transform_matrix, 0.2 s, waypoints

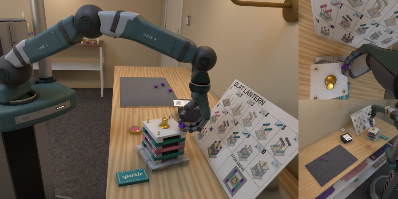R 575 322 158, -56 -22 -80, 74 29 -60, 17, tips 14 30 124, 21 63 125, 4 62 125. Base. Camera 918 -321 545, -57 72 -39, 77 63 5
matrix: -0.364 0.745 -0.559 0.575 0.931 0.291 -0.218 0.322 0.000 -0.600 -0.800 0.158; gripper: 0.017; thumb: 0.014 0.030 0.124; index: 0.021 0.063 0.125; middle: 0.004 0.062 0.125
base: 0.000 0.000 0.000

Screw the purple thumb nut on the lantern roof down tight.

matrix: -0.119 0.794 -0.596 0.575 0.993 0.095 -0.072 0.319 0.000 -0.600 -0.800 0.157; gripper: 0.002; thumb: 0.016 0.037 0.123; index: 0.021 0.059 0.124; middle: 0.004 0.060 0.124
